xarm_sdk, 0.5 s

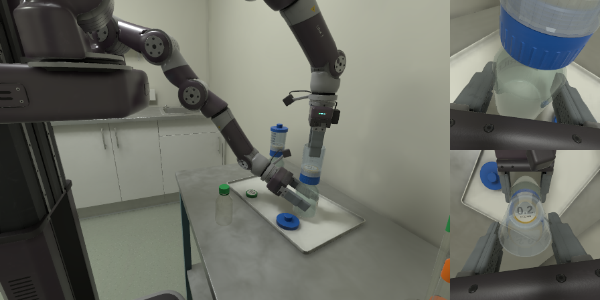R 581 -144 218, -1 0 -100, 63 78 0, 58. L 583 -146 52, 59 -68 -44, -76 -65 0, 70. Base. Camera 144 -584 406, 33 88 -33, 94 -35 1
right.set_servo_cartesian([581.4, -143.9, 218.0, -179.7, -0.3, 141.1])
right.set_gripper_position(522)
left.set_servo_cartesian([583.2, -145.5, 52.2, 179.9, -64.1, -49.2])
left.set_gripper_position(633)
base.move(0.0, 0.0, 0.0)

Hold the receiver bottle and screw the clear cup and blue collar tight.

right.set_servo_cartesian([581.3, -144.0, 215.8, -180.1, -0.3, 86.1])
right.set_gripper_position(446)
left.set_servo_cartesian([583.2, -145.4, 52.1, 179.6, -64.1, -48.9])
left.set_gripper_position(524)
base.move(0.0, -0.1, 0.0)
